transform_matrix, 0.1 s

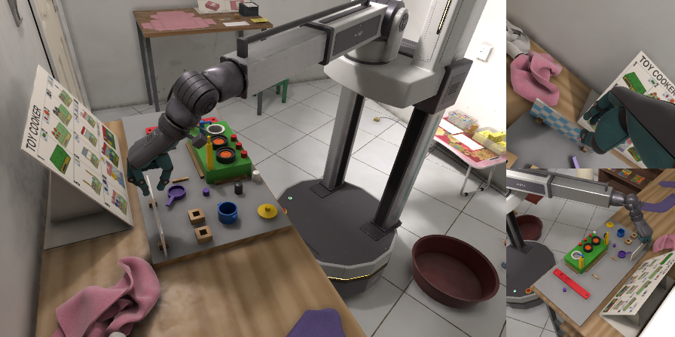R 901 133 972, -1 -2 -100, 96 -28 0, 16, tips 15 32 122, 23 63 123, 6 63 123, -9 32 78, -18 33 70. Base. Camera 1080 712 1473, -49 -62 -61, -81 59 4
matrix: 0.283 0.959 -0.007 0.901 0.959 -0.283 -0.016 0.133 -0.017 -0.002 -1.000 0.972; gripper: 0.016; thumb: 0.015 0.032 0.122; index: 0.023 0.063 0.123; middle: 0.006 0.063 0.123; ring: -0.009 0.032 0.078; little: -0.018 0.033 0.070
base: 0.000 0.000 0.000

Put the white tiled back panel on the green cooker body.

matrix: 0.241 0.971 0.004 0.905 0.971 -0.241 -0.003 0.139 -0.002 0.004 -1.000 0.959; index: 0.023 0.063 0.124; little: -0.018 0.033 0.071
